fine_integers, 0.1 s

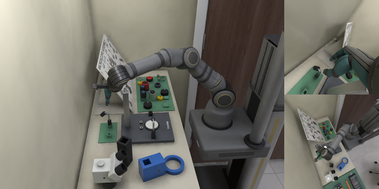R 582 49 981, 24 0 -97, 8 -100 2, 19, tips 12 17 104, 13 62 106, 5 36 62. Base. Camera 469 915 1597, -4 -82 -57, -100 6 -2
58167,4941,98114,31020,1341,3729,1944,1223,1683,10436,1260,6162,10560,529,3613,6210,0,0,0

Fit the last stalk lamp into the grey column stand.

59159,4712,94387,31173,221,4091,1947,1240,1669,10438,1221,6141,10552,527,3631,6160,-1,-15,0
